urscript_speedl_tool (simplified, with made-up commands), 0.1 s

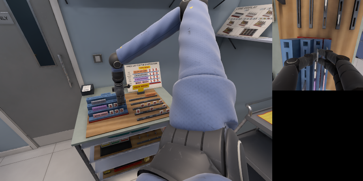R -129 541 650, -4 99 14, 29 14 -95, 0, tips 0 -12 176, 15 10 178, -15 10 178. Base. Head -51 33. Camera 1516, 0 55 83, 100 0 0

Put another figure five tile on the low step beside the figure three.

speedl(in_tool([-0.001, 0.005, 0.015, 0.00, 0.00, 0.00]), a=5)
rq_move(255)
set_thumb([0.000, 0.000, 0.000])
set_index([0.000, 0.000, 0.000])
set_middle([0.000, 0.000, 0.000])
set_base([0.000, 0.000, 0.00])
set_head([0.00, 0.00])
